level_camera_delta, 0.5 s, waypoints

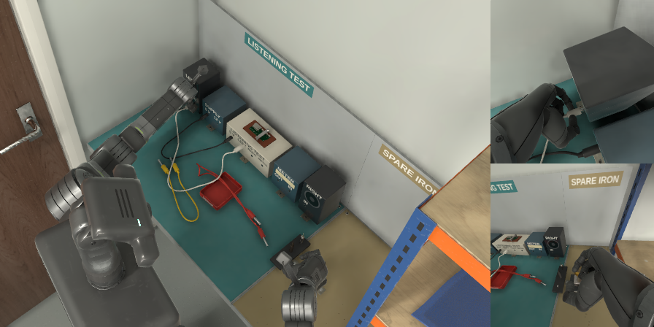R 193 1317 614, -34 77 54, 85 0 53, 10, tips 18 29 107, 18 65 108, 6 43 74, -10 40 66, -22 39 60. L -113 1477 1230, 37 92 9, 70 -21 -69, 1, tips 17 -34 106, 20 -57 108, 7 -45 62, -10 -43 55, -22 -42 50. Base. Camera 2311, 4 82 57, 100 -5 0

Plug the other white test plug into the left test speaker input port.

R500500500500500500501t500500499i500500500m500500501r500500500l501500501 L516497508501500500499t504480488i504520485m500500500r500500501l500500501
